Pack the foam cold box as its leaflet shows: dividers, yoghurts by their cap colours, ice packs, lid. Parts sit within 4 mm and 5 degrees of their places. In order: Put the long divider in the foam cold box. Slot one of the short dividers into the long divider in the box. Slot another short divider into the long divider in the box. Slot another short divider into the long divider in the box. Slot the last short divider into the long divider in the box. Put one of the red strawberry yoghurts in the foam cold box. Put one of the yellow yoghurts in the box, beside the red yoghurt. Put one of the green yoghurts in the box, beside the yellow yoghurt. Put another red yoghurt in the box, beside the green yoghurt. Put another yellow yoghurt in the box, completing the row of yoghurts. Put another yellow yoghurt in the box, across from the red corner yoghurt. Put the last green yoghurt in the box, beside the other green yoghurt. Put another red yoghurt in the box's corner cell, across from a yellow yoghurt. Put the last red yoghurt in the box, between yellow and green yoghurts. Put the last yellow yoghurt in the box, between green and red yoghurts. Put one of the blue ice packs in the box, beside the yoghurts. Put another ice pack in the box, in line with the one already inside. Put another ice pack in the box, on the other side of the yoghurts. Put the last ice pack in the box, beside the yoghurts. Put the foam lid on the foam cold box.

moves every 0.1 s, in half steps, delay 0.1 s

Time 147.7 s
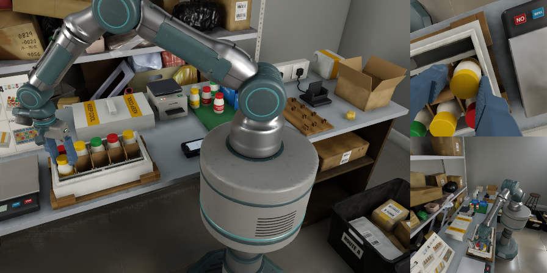C536 R377674449499600500402499519045e449546442

hold
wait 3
R503470499
R503440499
R507412505
R515404513500502500500
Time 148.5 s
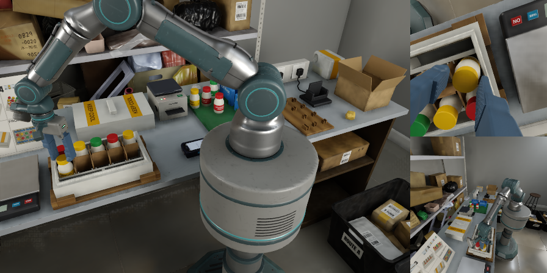C536 R377666449499600500402499519045e453540442

R535422541500506500500
R556452567500508500500
R568478585500510500500
R570488586501512498500
R570494586501512498500
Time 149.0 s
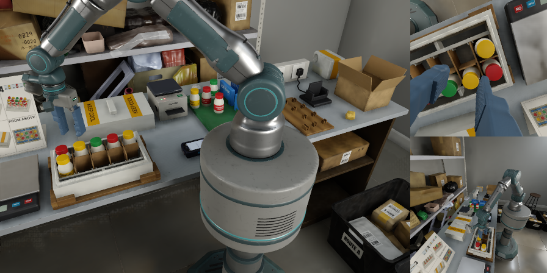C536 R389652465498600500403498526045e465527450

R570496586501512498503
R572498586501512498500
R571498585501514498500
R570498586500514500500
R570498586500514500500
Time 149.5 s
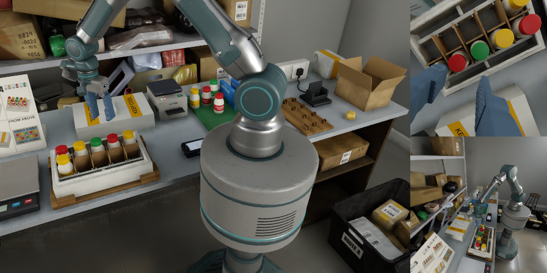C536 R407652488499600500407499537048e475522462

R570498586501516498500
R570496586501516498500
R570496586501516498500
R570498586501516498500
R570498586501514498500
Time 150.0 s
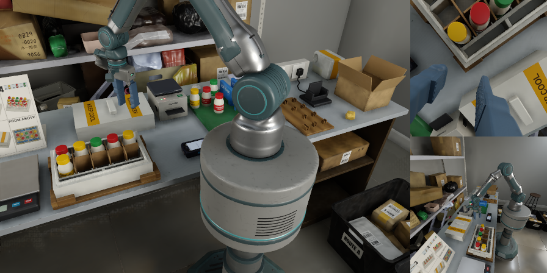C536 R426651512499600500414499551048e484520473

R571498585501514498500
R570496586501516498500
R570496586501516498500
R570498586501516498500
R572498586503516499500
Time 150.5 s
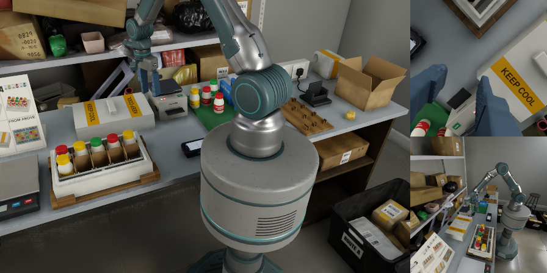C536 R444651535500600499422500562048e492522485

R571496587503516499500
R570496586501516498500
R570498586501516498500
R570498586501514498500
R571498585501514498500
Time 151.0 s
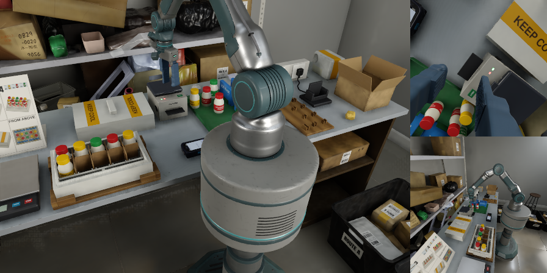C536 R463652559500600499432501573048e501526497

R570496586503516499500
R571496585502514501500
R571496585500514500500
R570498586501514498500
R568498585501512498500
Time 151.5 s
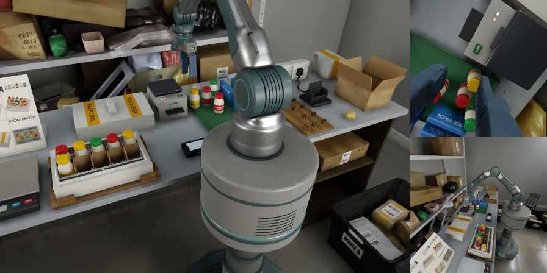C536 R481651583500600498443501582048e510535510

R569498583503512499500
R569502583503512499500
R569510583501510498500
R566522581501506498500
R559542574503504499500
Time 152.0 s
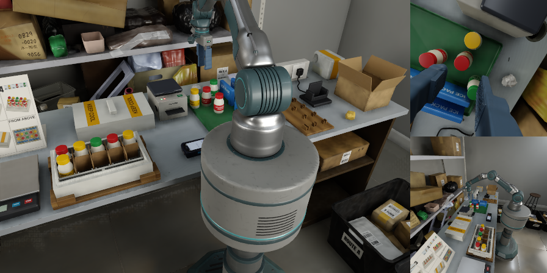C536 R500653606500600498451502587048e519552523

R549560563
R532566539
R515560517
R502534504
hold
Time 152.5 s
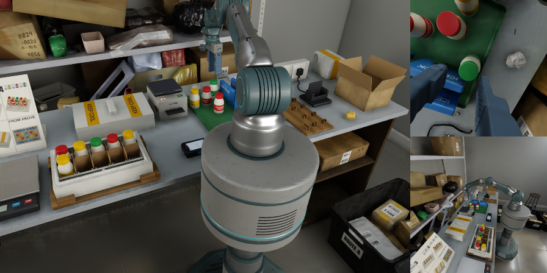C536 R509669618500600499452501588048e522569530

hold
hold
hold
hold
R498498496
R496498495
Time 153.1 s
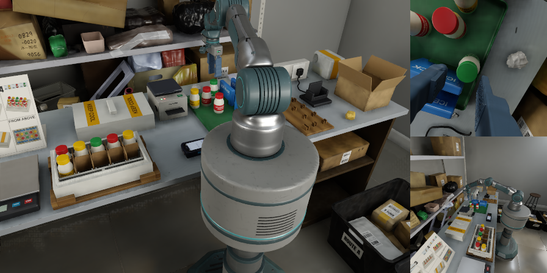C536 R509669618500600499452501588048e522569530

hold
hold
hold
R499510497
R499524497
R502536497
